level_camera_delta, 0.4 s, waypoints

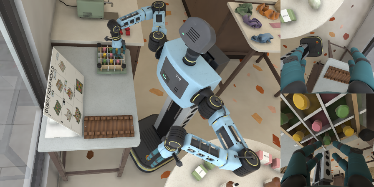R 34 1082 1068, 25 97 -6, 35 -3 94, 25, tips 18 -20 131, 19 21 131, -19 21 132, -19 -21 131. L 264 981 342, 0 100 0, -89 0 -46, 112, tips 19 66 131, 19 -66 131, -19 -66 131, -19 66 131. Base. Camera 2031, 13 81 57, 99 -16 0

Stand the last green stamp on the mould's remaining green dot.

R441439512501500510574t500462500i500537500m500537499r500462500 L500500500500500500500 B500500500
